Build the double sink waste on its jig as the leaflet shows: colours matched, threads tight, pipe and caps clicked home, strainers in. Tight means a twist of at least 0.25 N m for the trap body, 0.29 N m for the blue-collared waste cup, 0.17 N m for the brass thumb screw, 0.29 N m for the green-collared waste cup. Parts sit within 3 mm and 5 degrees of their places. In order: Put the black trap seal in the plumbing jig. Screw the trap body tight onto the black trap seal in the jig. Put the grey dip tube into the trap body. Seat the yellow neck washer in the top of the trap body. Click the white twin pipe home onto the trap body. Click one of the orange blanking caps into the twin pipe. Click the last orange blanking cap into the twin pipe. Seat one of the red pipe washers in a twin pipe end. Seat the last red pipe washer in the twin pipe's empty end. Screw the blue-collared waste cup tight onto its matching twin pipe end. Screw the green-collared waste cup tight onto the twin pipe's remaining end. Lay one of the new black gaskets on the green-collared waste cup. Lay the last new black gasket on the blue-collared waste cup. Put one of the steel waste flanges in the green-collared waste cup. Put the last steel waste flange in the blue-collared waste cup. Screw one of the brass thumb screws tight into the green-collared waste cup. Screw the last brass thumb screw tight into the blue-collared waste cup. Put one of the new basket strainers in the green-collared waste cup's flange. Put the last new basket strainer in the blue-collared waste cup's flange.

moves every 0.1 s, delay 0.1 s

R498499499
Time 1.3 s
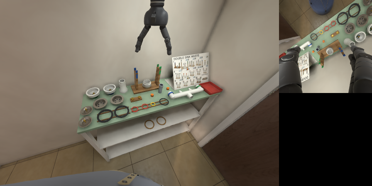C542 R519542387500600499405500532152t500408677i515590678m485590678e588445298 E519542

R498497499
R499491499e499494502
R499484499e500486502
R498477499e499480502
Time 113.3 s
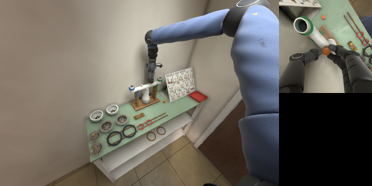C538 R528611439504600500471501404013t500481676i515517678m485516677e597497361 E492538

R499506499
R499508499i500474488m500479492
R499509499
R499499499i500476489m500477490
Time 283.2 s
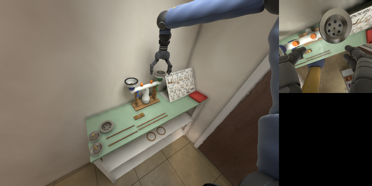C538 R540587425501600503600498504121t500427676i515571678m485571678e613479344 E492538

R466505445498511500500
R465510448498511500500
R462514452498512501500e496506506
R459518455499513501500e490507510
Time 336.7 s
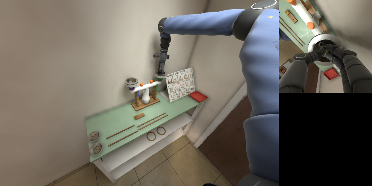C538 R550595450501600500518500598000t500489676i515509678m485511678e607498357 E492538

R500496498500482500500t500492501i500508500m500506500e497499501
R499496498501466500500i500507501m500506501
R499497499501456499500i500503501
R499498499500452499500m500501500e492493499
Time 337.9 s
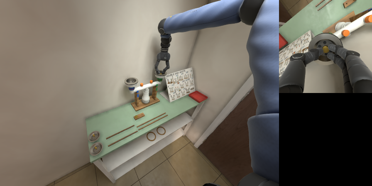C538 R550595450499600500400499492013t500481677i515517678m485517678e601485353 E492538

R499498498501449500500e487487497
R499499498501449500500
R499497499501449500500
R500498499500449500500
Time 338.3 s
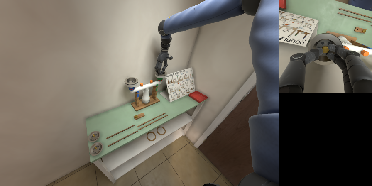C538 R550595450499600500434499425013t500481677i515517678m485517678e596478350 E492538

R499498499501451499500e488494500
R499499499501453499500e494500502
R499499498500453500500e497504504
R499498498500453500500e497504504
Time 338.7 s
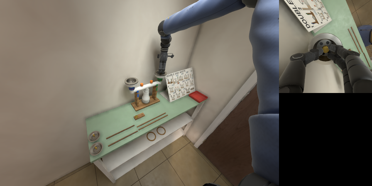C538 R550595450500600499502499400013t500481677i515517678m485517678e593476349 E492538

R499498499501453500500e497504504
R499498499501453500500e497505505
R499498498500453500500e497505505
R498498498500453499500e496504504
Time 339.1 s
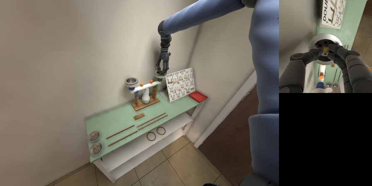C538 R550595450500600499567500426013t500481677i515517678m485517678e593476349 E492538

R498499499500453499500e496504504
R499499499500453500500e497505504
R499499499500453500500e499505503
R499500498501453500500e499505504
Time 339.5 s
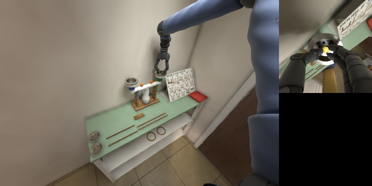C538 R550595450500600499599499487013t500481677i515517678m485517678e593476350 E492538

R499500498500453500500e499504503
R499500498500463500500e498505504
R499499499500482500500
R499499499
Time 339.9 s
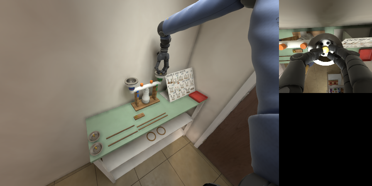C538 R550596450500600499589500545013t500481677i515517678m485517678e593476350 E492538

hold
hold
Rt500505500i500494499m500495500e501507505
hold
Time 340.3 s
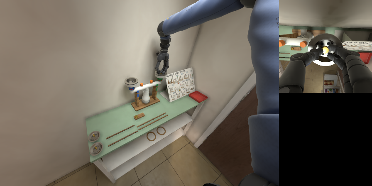C538 R550596450500600499589500546011t500482677i515516678m485516678e593476350 E492538

Rt500505500i500494500e502508505
R499499498500501500500t500505500i500496500m500495500
Rt500505500i500496500m500495500
R500499498500504499500t500506500i500495500m500495500
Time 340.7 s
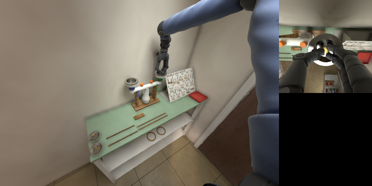C538 R550596450500600499589500545002t500487677i515511678m485511679e594477350 E492538

R500499499500518499500t500503498i500498499m500498499
R500500499500533500500t500507496i500494497m500494497
R500500499500544500500t500510494i500491495m500491495
R500500498500549500500t500510495
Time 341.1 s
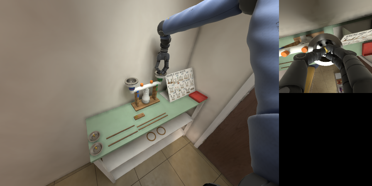C538 R550596450500600499600500504000t500489676i515509678m485511678e597482352 E492538

R499499498500552500500t500511495
R499499498500552500500m500491496
R499499498500551500500e505517508
R499499498500551500500
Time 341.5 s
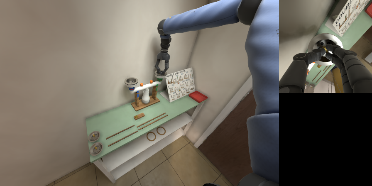C538 R550596450500600499574500433000t500489676i515509678m485511678e602488354 E492538

R499499498500550500500
R499499499499549500500
R499499499499549501500e503516507
R499499499500549500500
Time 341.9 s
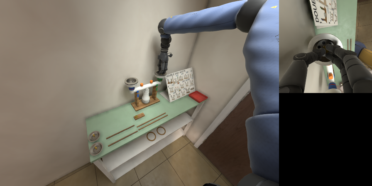C538 R550596450499600499509499400000t500489676i515510678m485511678e606494356 E492538

R499499498500549500500
R499499499500549500500
R499499499500549500500e502513505
R499499499500549500500
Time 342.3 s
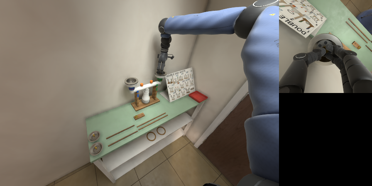C538 R550596450499600500440500420000t500490676i515510678m485511678e608499357 E492538

R499499499500548501500e501511505
R499499499500547501500e500508504
R499499499500547500500e498505503
R499499499500547500500e498503502
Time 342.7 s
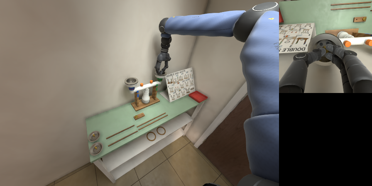C538 R550596450499600500402499479000t500490676i515510678m485511678e609501358 E492538

R499499499500547500500e498503502
R499499499500547500500e498503502
R499499499500547500500e497502502
R499499499500547500500e497502502
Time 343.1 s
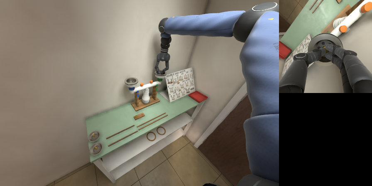C538 R550596450500600501412500548000t500490676i515510678m485511678e609501358 E492538

R499499499500547500500e497502502
R499499499500547500500e497502502
R499499499500547500500e497503502
R500499499500548500500e497503502
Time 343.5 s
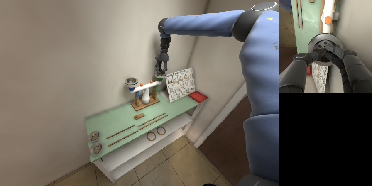C538 R550596450500600500465500594000t500490676i515510678m485511678e608501358 E492538

R500499499500548500500e497502502
R500499499501539500500e497501502
R499499499501520500500
hold
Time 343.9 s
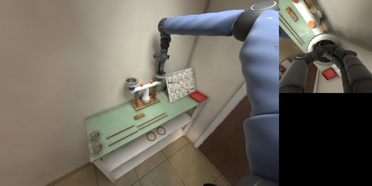C538 R550596450501600500518499598000t500490676i515510678m485511678e608501358 E492538

hold
R499498499500500500500
hold
hold
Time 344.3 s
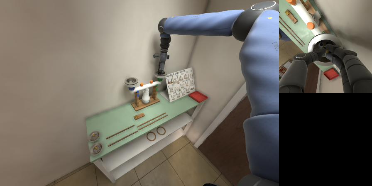C538 R550596450500600500519500598000t500490676i515510678m485511678e608501358 E492538

hold
R499498498500500500500
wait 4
R499499498501499500500t500509496i500492497m500492496
Rt500502498i500498498m500497498e497497500
R500498499500499500500t500495500i500505499m500504499
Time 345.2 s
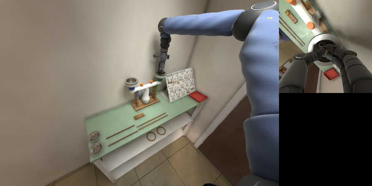C538 R550596450500600501518499598000t500490676i515510678m485511678e608500357 E492538

R499497499500496499500t500492501i500507500m500506500e492495501
R499496499500482499500t500491502i500508501e494497501
R499497498500467500500t500495501i500504501e497497500
R500498498500457500500
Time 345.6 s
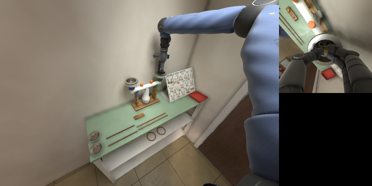C538 R550595450501600500499500600012t500482677i515516678m485516678e607497357 E492538

R500498498501452500500
R499498498501451500500e495492498
R499498498500451500500
R499498499500451499500
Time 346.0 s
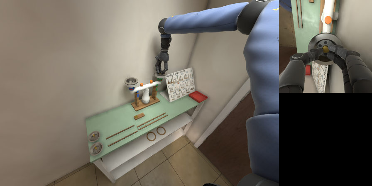C538 R550595450500600501434499575013t500481677i515517678m485517678e606492355 E492538

R498498499500451499500e490490498
R499499499500451500500
R499498498501450500500e491489498
R500498498501449500500
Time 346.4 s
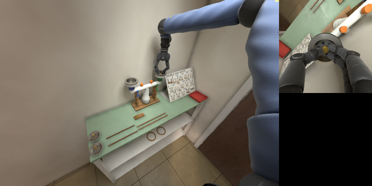C538 R550595450499600500401499511013t500481677i515517678m485517678e603487353 E492538

R499497498501449500500
R499498499500449500500e485488498
R499499499500449499500
R498498499501449499500
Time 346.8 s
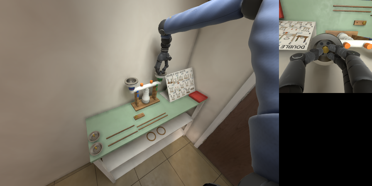C538 R550595450499600499421499438013t500481677i515517678m485517678e597480351 E492538

R499498498501450500500
R500498499500451500500
R499498499500453500500e491498502
R498498499501453500500e497504504
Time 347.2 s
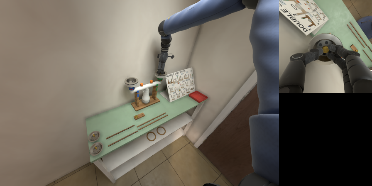C538 R550595450499600499484499401013t500481677i515517678m485517678e593476349 E492538

R499498498501453500500e499505504
R499499498500453500500e497505504
R499498499500453500500e497505505
R499498499501453499500e497505504
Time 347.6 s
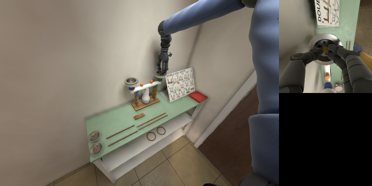C538 R550595450499600499552499415013t500481677i515517678m485517678e593476350 E492538

R498498498501453499500e497504504
R498499498500453500500e497504504
R499499499500453500500e497504504
R500500499500453500500e498505504
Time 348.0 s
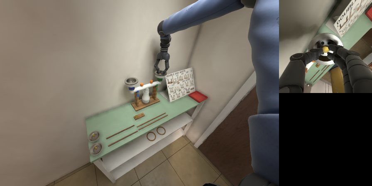C538 R550595450500600499595500470013t500481677i515517678m485517678e593476350 E492538

R499500498500453500500e498505504
R499500498501453500500e498505505
R499500498501463499500e498505504
R499499498500482500500
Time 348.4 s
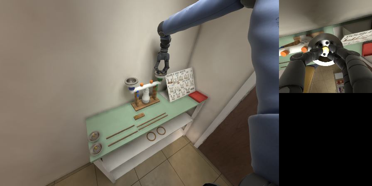C538 R550596450501600500593500538013t500481677i515517678m485517678e593476349 E492538

hold
R499498499500500500500
hold
Rt500505500i500495500m500495500
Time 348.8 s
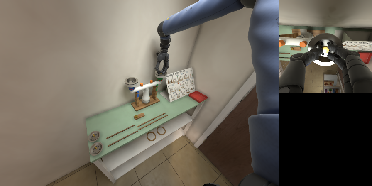C538 R550596450501600500589500546013t500481677i515517678m485517678e593476350 E492538

R499499499e502509506
R499499499500501500500t500505500i500495500m500495500e503510506
Rt500505500i500495500m500495500
R499499498500501500500t500505500i500495500m500495500
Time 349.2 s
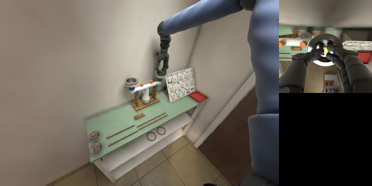C538 R550596450500600499589500545004t500485677i515512678m485512678e594477350 E492538

Rt500506500i500495500m500495500
R500500499500509500500t500505498i500497499m500496498
R500500499500524500500t500513493i500490495m500489494
R500501499500538499500t500520488i500484491m500482491
